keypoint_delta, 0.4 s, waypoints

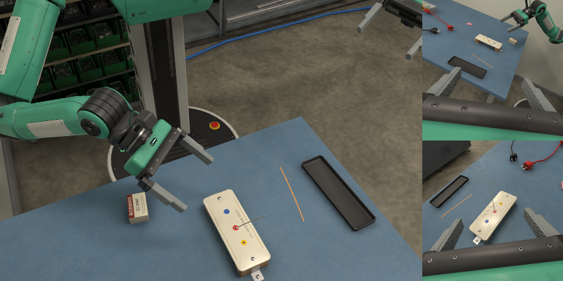R -37 647 463, 77 54 -34, -40 -1 -92, 110. L 373 538 758, -67 42 -61, -69 -5 72, 110. Camera 1642, 0 75 66, 100 1 0

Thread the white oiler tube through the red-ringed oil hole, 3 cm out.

R499497500500501501500501500 L499500500501500500501500500
